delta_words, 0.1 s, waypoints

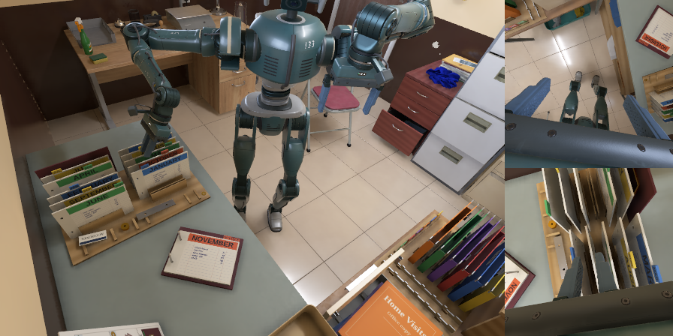R -311 688 702, -41 86 -31, -59 1 81, 20. L 268 399 608, 0 100 0, -100 0 -4, 110. Base. Camera 889, 6 73 69, 100 -8 0

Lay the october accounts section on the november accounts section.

R left 1 down 1 tipaway 1 L right 0 B499500500
